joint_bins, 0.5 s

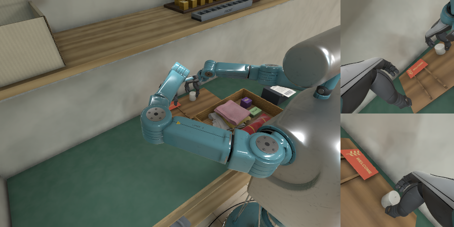R joints 87 -1 -76 39 50 -57 37, 711 -20 55, 0 0 -100, 99 15 0, 55, tips 15 12 125, 21 82 126, 4 83 125. L joints 106 41 -92 96 63 -72 60, 615 194 173, 0 0 -100, -100 -2 0, 77, tips 15 -1 125, 21 -93 126, 4 -93 125. Torso joints 251. Base. Camera -86 609 794, 65 -38 -66, -55 -84 -6

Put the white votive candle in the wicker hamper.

128 126 116 121 137 138 129 147 128 127 128 128 128 128 128 128 128 128 128 128 128 128 128 128 205 128 128 128 128 128 128 128 128 128 128 128 128 128
